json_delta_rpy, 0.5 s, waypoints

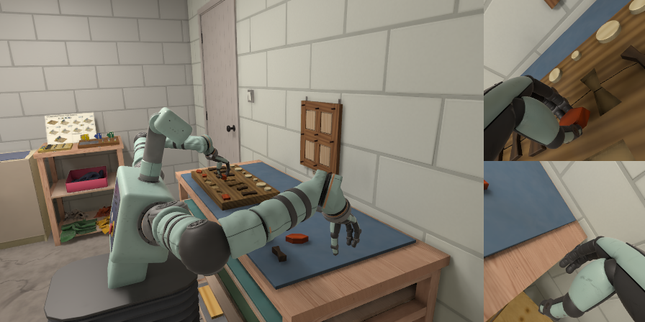R 496 -458 150, 0 -4 -100, 97 26 -1, 50, tips 13 8 104, 17 70 106, 4 71 105. L 488 392 93, 1 0 -100, -97 -23 -1, 16, tips 14 -26 104, 18 -54 105, 4 -55 105. Base. Camera -1 -990 568, 38 89 -27, 92 -40 -3

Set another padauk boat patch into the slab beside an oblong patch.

{"right": {"position": {"x": 0.4, "y": -0.4, "z": -0.4}, "rotation": {"roll": -0.1, "pitch": 0.0, "yaw": 0.0}, "grip": 0.62, "thumb": {"thumb_x": 0.1, "thumb_y": 0.0, "thumb_z": 0.0}, "index": {"index_x": 0.3, "index_y": 0.4, "index_z": 0.0}}, "left": {"position": {"x": 0.3, "y": -0.4, "z": 0.0}, "rotation": {"roll": -0.1, "pitch": 0.0, "yaw": 0.0}, "grip": 0.02, "thumb": {"thumb_x": 2.2, "thumb_y": -18.0, "thumb_z": -6.1}, "index": {"index_x": -0.7, "index_y": 11.8, "index_z": -4.1}, "middle": {"middle_x": -0.6, "middle_y": 6.2, "middle_z": -2.1}}, "base": {"forward": -48.9, "left": -91.5, "turn_left": -0.3}}
